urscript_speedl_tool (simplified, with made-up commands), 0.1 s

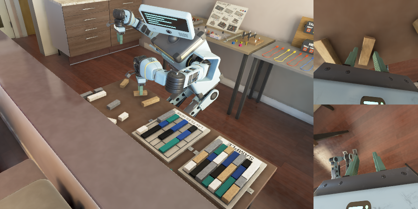R -254 676 1801, 0 100 -1, -48 1 88, 41. L -62 814 1295, 0 100 0, -22 0 98, 45. Base. Camera 842, 3 58 82, 100 -6 0

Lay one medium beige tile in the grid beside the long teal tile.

right: speedl(in_tool([0.000, 0.000, 0.000, 0.00, 0.00, 0.00]), a=5)
right: rq_move(161)
left: speedl(in_tool([0.000, 0.000, 0.000, 0.00, 0.00, 0.00]), a=5)
left: rq_move(199)
set_base([0.000, 0.000, 0.00])
